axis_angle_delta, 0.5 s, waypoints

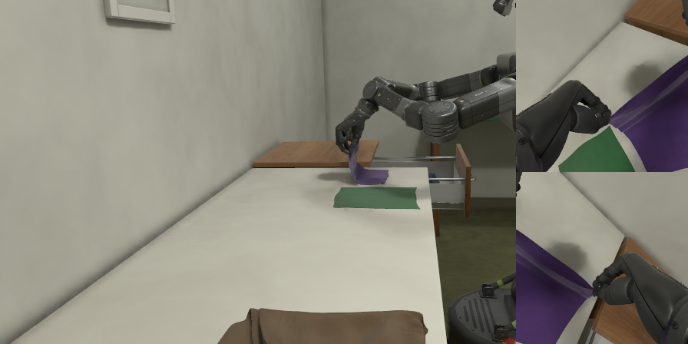R 602 -92 902, 0 1 -100, 100 10 0, 0, tips 15 40 125, 24 51 126, 7 51 126, -10 43 56, -22 42 51. L 602 122 903, 0 0 -100, -99 10 0, 0, tips 15 -39 125, 24 -49 125, 6 -49 125, -10 -43 56, -22 -42 51. Base. Camera 389 1890 1227, 29 -93 -21, -96 -28 -7

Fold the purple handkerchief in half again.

right position: -2.0 -0.1 -2.3; rotation: -0.24 0.96 -0.14 2.8; thumb: 0.1 1.5 -0.5; index: -0.2 -0.8 -0.3; middle: -0.1 -0.7 -0.3; ring: 0.0 0.0 0.0; little: 0.0 0.0 0.0
left position: -1.8 -0.1 -2.3; rotation: 0.24 0.97 0.00 2.3; thumb: 0.1 -1.5 -0.5; index: -0.2 0.6 -0.2; middle: 0.0 0.5 -0.2; ring: 0.0 0.0 0.0; little: 0.0 0.0 0.0
base: 0.0 0.0 0.0
